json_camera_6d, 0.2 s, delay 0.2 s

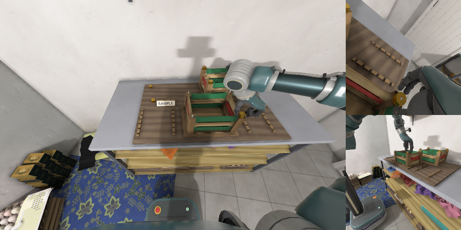R 307 -8 506, 2 63 77, 100 -2 -1, 31, tips 15 24 124, 24 70 126, 6 70 125, -10 41 65, -22 39 59. Base. Camera 1359, -2 -63 -77
{"arm": {"position": [0.307, -0.008, 0.506], "rotation": [-0.006, -0.773, 0.635, 1.000, -0.018, -0.012], "gripper": 0.031, "thumb": [0.015, 0.024, 0.124], "index": [0.024, 0.070, 0.126], "middle": [0.006, 0.070, 0.125], "ring": [-0.010, 0.041, 0.065], "little": [-0.022, 0.039, 0.059]}, "base": [0.000, 0.000, 0.000]}

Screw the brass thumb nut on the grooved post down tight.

{"arm": {"position": [0.308, -0.008, 0.505], "rotation": [-0.708, -0.538, 0.457, 0.705, -0.566, 0.427], "gripper": 0.031, "thumb": [0.015, 0.023, 0.124], "index": [0.024, 0.070, 0.126], "middle": [0.006, 0.070, 0.125], "ring": [-0.010, 0.040, 0.066], "little": [-0.021, 0.039, 0.059]}, "base": [0.000, 0.000, 0.000]}
